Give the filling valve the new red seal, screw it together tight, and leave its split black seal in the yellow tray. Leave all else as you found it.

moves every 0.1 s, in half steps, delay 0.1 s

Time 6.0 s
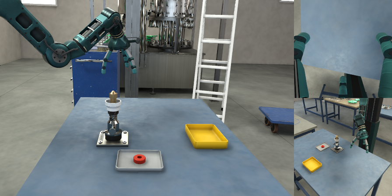C516 R472556541510599506477508403147t500416653i573542653m427542653e415536491

hold
R500494500
R500480500e500482500
R500464500e500464500
R500458500e498456499
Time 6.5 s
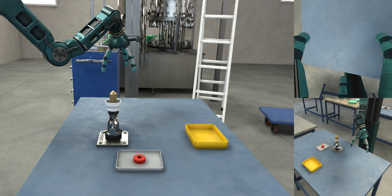C516 R472552541510599506477508403147t500416653i573542653m427542653e415532491

R500466500e498464499
R500482500e498480499
hold
hold
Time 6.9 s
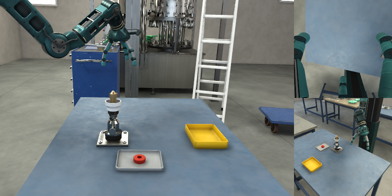C516 R472548541510599506477508403147t500416653i573542653m427542653e415527491

hold
hold
hold
B495500503
B482500509
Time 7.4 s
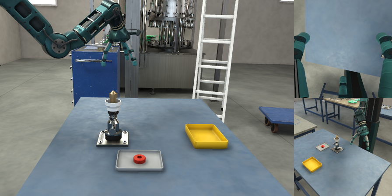C516 R472548541510599506477508403147t500416653i573542653m427542653e414527491

B466500517
B453499524
R483492502 B445499528
B442498529
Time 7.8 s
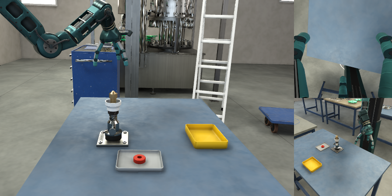C516 R453548547509599507482508402147t500416653i573542653m427542653e395527494

B444499527
B453499523
B465499517
B481500511
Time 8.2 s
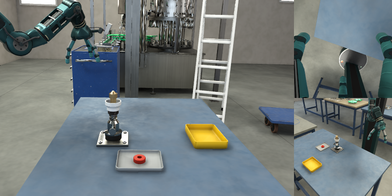C516 R423547554510599507490508401147t500416653i573542653m427542653e372527497

hold
hold
R510504499
hold
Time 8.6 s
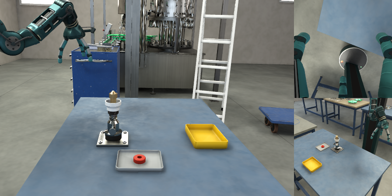C516 R420548555509599507491508401147t500416653i573542653m427542653e370527497

hold
hold
hold
hold
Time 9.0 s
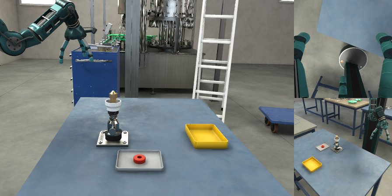C516 R419547555509599507491508401147t500416653i573542653m427542653e370527497

hold
R510500483499506502500t500505500i495497500m505497500
R520500463496514502500t500511500i491495500m509495500
R532500438494524503500t500511500i490494500m510494500
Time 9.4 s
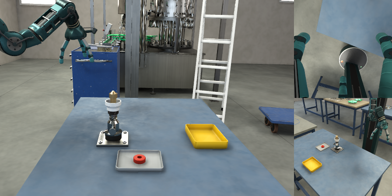C516 R421548553509599506488508401144t500419653i570540653m430540653e371527496

R544500417491532504500t500509500i491495500m509495500
R553500401490536506500t500506500i491495500m509495500
R557502394490540506500t500505500i491495500m509495500
R558502393491540507500t500505500i491495500m509495500
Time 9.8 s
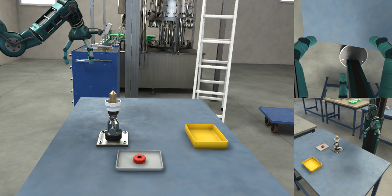C516 R431548534506600498465501406118t500431653i558533653m442533653e375527489

R558502393490540508500t500507500i491495500m509495500
R557502394490540508500t500508500i490495500m510495500
R558502393490540508500t500508500i490494500m510494500
R558504393492540509500t500508500i490494500m510494500
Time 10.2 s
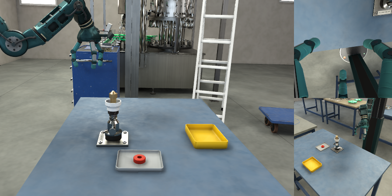C516 R443548512498600492439492421095t500440653i546527653m454527653e383525482

R560504394492540509500t500508500i490494500m510494500
R560504394494540510500t500508500i489494500m511494500
R558504393495540509500t500509500i489494500m511494500
R558504393495540509500t500512500i490494500m510494500
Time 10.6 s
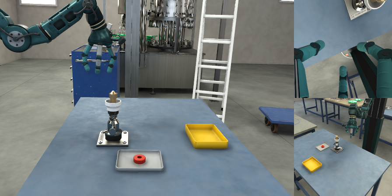C516 R456549489487599489420483443069t500450653i534520653m466520653e392518473

R557506394497540510500t500512500i495497500m505497500
R555506398497538510500t500513500i497498500m503498500
R550506407498534508500t500505499i493496498m507496498
R538504427499526506500t500519493i475486488m525486488
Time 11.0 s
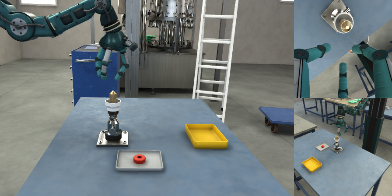C516 R467551467477597492408475469048t500465653i527516653m473516653e402505463

R527502451500518504500t500504500i501500500m499500500
R513500478499510502500
R504500493
hold
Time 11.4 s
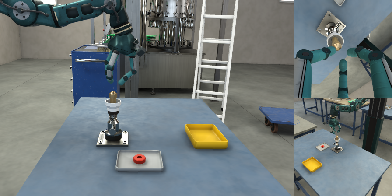C516 R472551458473596495406472480038t500471652i523513652m477513652e406498460

hold
hold
hold
R499516509499498497500
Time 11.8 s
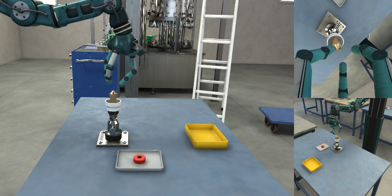C516 R472551458473596494406473480043t500470653i526515653m474515652e406499460

R499532518499496497500
R499544518
R501546510501498498500
R500546504
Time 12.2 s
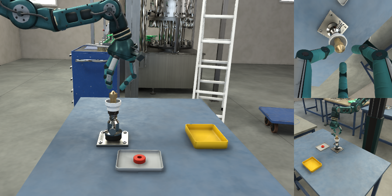C516 R472558461474596494406474478044t500470653i526515653m474515653e404501461

R498538499
R499522497
hold
hold
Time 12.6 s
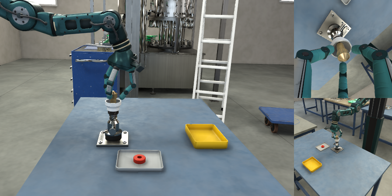C516 R472565461475597494406474477044t500470653i526515653m474515653e404502461

hold
R500498500500498500500t500506500i495497500m505497500
R500498500500496500500t500512500i490494500m510494500
R500498500500494500500t500513500i489494500m511494500
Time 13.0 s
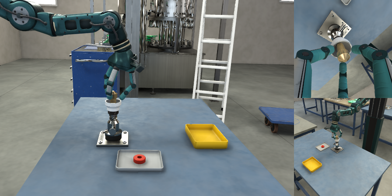C516 R472564461475597494406474477038t500473653i524514653m476514653e404502461

R500500500500494500500t500505498i494497498m506497498
R500500500500492500500t500519490i477487486m523487486
R500500500500486500500t500534477i461477465m540477465
R501498503500464500500t500541467i454474449m546473449
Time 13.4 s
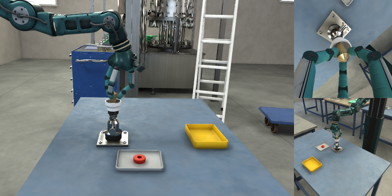C516 R472565461475597492408474471021t500481651i517510652m483510652e404502461

R499498502500436500500t500540468i455474450m545474450
R499496502500410500500t500539470i455474451
R496496502499392502500m545474451
R497496501499384502500
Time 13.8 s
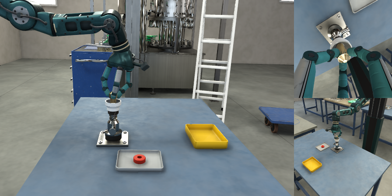C516 R472565461482597481434474430020t500483650i516509651m484509651e405501461

R497496501500382500500
R497496498500382500500
R497496498500382500500
R498496496499382502500
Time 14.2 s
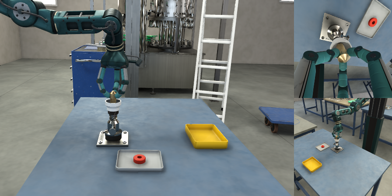C516 R472565461503597474510474404020t500483650i516509651m484509651e406498461

R500496496497382501500
R500496496498382499500
R501496494498382499500
R503496495497382501500
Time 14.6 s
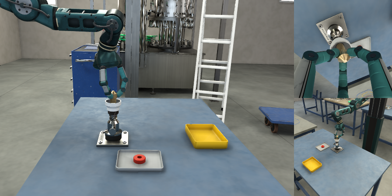C516 R471565461522597486579474445019t500483650i516509651m484509651e408494461

R505496496497382501500
R505496496498382499500
R506496497499382497500
R506496497498382496500
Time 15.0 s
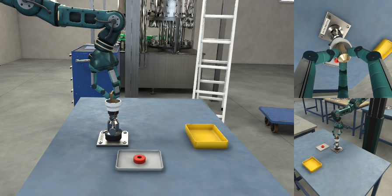C516 R471565461524597507594475524019t500483650i516509651m484509651e409493462

R508496498498382496500
R508496498497382498500
R509496501498380499500
R509496501499380497500
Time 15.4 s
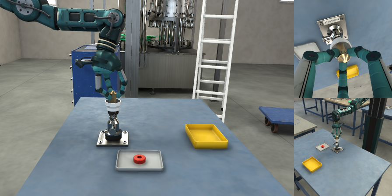C516 R471565460511597523544475586019t500483650i516509651m484509651e407496462

R508496502499382497500
R507494504499382497500
R507494504501382498500
R506496506501382498500
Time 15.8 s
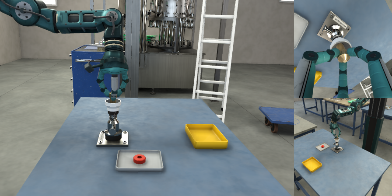C516 R472565460489597523463474589019t500483650i516509651m484509651e405500462

R504494505501384498500
R503494506501398498500
R502496504501420498500
R501496503501454498500
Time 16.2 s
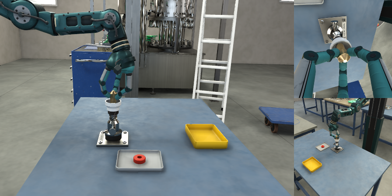C516 R472565461476597509411474537019t500483650i516509651m484509651e404502462

Rt500538471m545474450
hold
R502496501502500501500
hold
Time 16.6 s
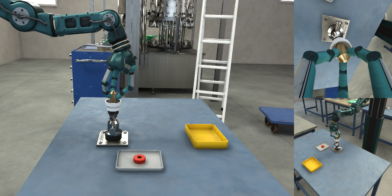C516 R472565461475597506406475525019t500483650i516509651m484509651e404503462

hold
R501496503500504500500t500530480i462478466m538478466
R501496503500506500500t500511495i484491492m516491492
R502496501500510500500t500499500i500500501m500500501
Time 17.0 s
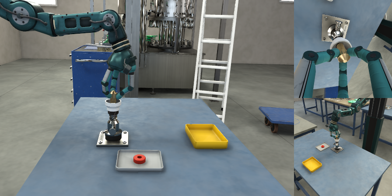C516 R472564461476597507407475526020t500482651i516509651m484510651e404503462

R500496500500516500500t500499500i501500500m499500500
R500498500500538500500t500499499i501500499m499501499
R498500499501566503500t500499500i501500499m499501499
R497500498501592503500t500494500i504502499m495503499
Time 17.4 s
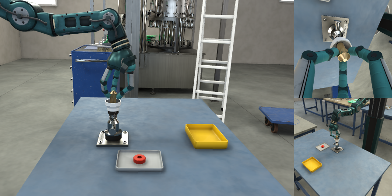C516 R472564461478597512414475544026t500480651i519511652m481511652e404502462

R497500498500608500500t500488501i509505499m491505500
R495500497500616500500t500488501i508505500
R496500500500618500500t500494501m495503501
R496500500500618500500i502501501
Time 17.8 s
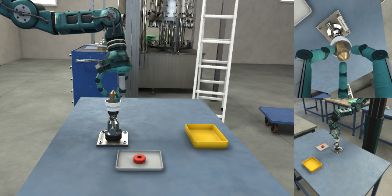C516 R472564461492597525470474592046t500468652i527516652m474515652e405500462

R497500501500618500500
R497500501499618502500
R497500501499618502500
R496498502500618500500
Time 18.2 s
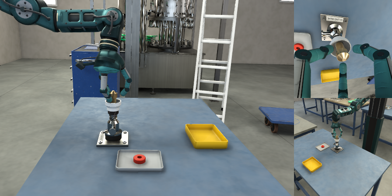C516 R472564461514597522551474582047t500468652i528516652m472516652e408495463

R496500502500618500500
R499500502500618500500
R499498502501616498500
R499498502501618498500
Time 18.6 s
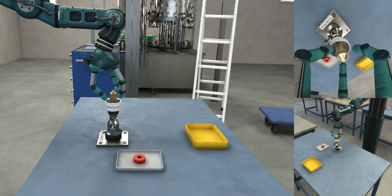C516 R472564461526597503595474515047t500468652i528516652m472516652e408493462

R499500502502618501500
R502500501502618501500
R502500501500618500500
R504500500501618498500
